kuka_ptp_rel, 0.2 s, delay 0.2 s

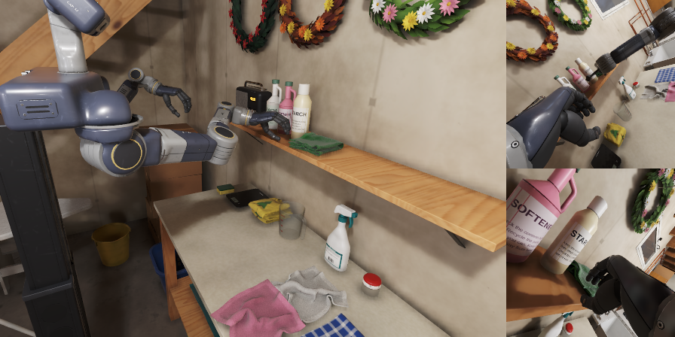R joints -22 81 -69 40 -12 -95 84, 695 31 507, 55 -39 -74, 61 -42 67, 28, tips 15 25 124, 21 68 125, 4 69 125, -13 69 122, -27 71 110. L joints -89 -65 138 100 111 -87 -33, 404 369 551, 36 -30 -88, -67 57 -47, 29, tips 15 -25 124, 21 -68 125, 4 -69 125, -13 -68 122, -27 -71 109. Torso joints 826. Base. Camera 40 -860 794, 47 80 -37, 87 -50 3

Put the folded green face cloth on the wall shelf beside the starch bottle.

R: PTP_REL {A1 0.20, A2 0.28, A3 0.94, A4 -1.39, A5 0.96, A6 1.34, A7 -0.66}
